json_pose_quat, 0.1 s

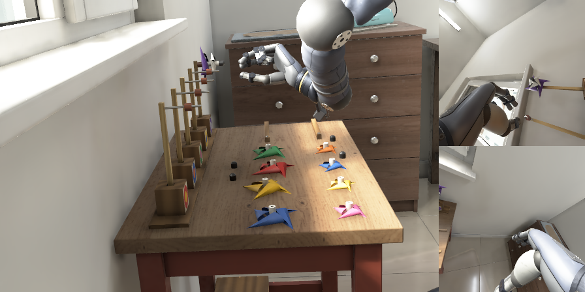R 545 -226 419, 0 0 -100, 100 0 0, 96, tips 15 -12 123, 21 106 124, 4 106 125, -13 107 122, -28 104 102. L 575 249 197, 81 59 -1, -45 60 -67, 20, tips 15 -29 124, 24 -65 126, 7 -64 126, -10 -40 66, -21 -39 60. Base. Camera -214 1243 393, 64 -71 -29, -76 -65 -8
{"right": {"position": [0.545, -0.226, 0.419], "rotation": [0.000, -0.707, -0.707, 0.000], "gripper": 0.096, "thumb": [0.015, -0.012, 0.123], "index": [0.021, 0.106, 0.124], "middle": [0.004, 0.106, 0.125], "ring": [-0.013, 0.107, 0.122], "little": [-0.028, 0.104, 0.102]}, "left": {"position": [0.575, 0.249, 0.197], "rotation": [0.702, -0.449, 0.552, -0.034], "gripper": 0.020, "thumb": [0.015, -0.029, 0.124], "index": [0.024, -0.065, 0.126], "middle": [0.007, -0.064, 0.126], "ring": [-0.010, -0.040, 0.066], "little": [-0.021, -0.039, 0.060]}, "base": [0.000, 0.000, 0.000]}

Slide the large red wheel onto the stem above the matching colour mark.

{"left": {"gripper": 0.023, "thumb": [0.015, -0.024, 0.125], "index": [0.023, -0.072, 0.127], "middle": [0.006, -0.060, 0.122], "little": [-0.021, -0.039, 0.059]}}
